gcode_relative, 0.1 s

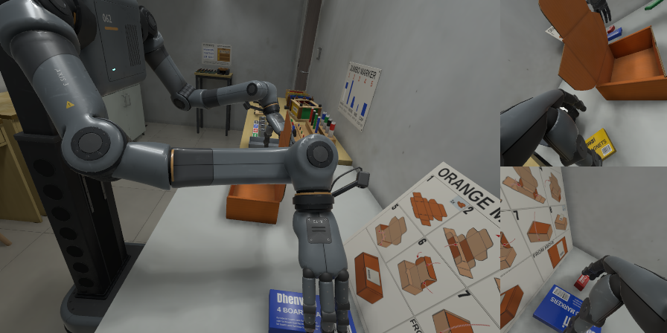R 634 -462 892, 17 -1 -99, -7 -100 0, 96, tips 17 -11 123, 29 103 125, 6 105 125, -18 104 121. L 588 121 884, 0 1 -100, -65 76 0, 80, tips 16 2 123, 28 -95 125, 6 -95 125, -17 -96 121. Base. Camera 485 -720 1249, 2 88 -47, 100 3 8

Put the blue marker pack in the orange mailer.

T1 G91 G1 X-1.2 Y2.5 Z-12.3 A0.0 B0.0 C0.2 S85.9
T1 M100 (thumb) 0.0 1.0 0.0
T1 M100 (index) -0.1 -1.5 0.1
T1 M100 (middle) 0.0 -1.3 0.0
T1 M100 (ring) 0.0 -1.2 0.0
T2 G91 G1 X-0.7 Y2.1 Z-12.3 A0.0 B0.0 C0.0 S70.4
T2 M100 (thumb) 0.0 -1.5 0.0
T2 M100 (index) 0.0 1.0 0.0
T2 M100 (middle) 0.0 1.3 0.0
T2 M100 (ring) 0.0 1.2 0.0
